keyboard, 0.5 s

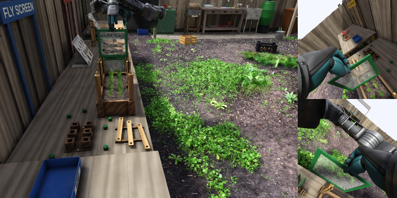R -176 237 1732, 6 100 0, 98 -6 17, 0, tips 15 40 124, 24 53 125, 6 53 126, -10 43 56. L -224 232 1346, 1 100 -7, -13 7 99, 0, tips 14 -43 123, 22 -56 125, 6 -56 125, -10 -43 55. Base. Camera 1481, 1 47 88, 100 -2 0

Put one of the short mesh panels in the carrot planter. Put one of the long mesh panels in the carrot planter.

L> index -1 0 0 B 91 77 -0.1
